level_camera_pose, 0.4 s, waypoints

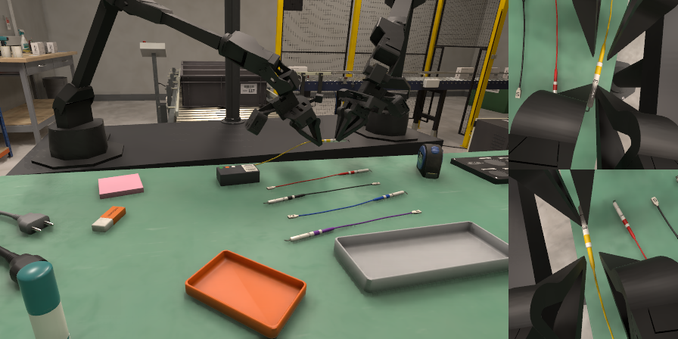R 146 217 728, 56 82 10, 18 0 -98, 17. L 205 208 740, -42 90 -13, -17 6 98, 5. Camera 275, 1 37 93, 100 -2 0
R536554432556582510518500402017 L551552435458590487483506598005

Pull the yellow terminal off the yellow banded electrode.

R536555432556582511518500402000 L551552435458590487482506598000
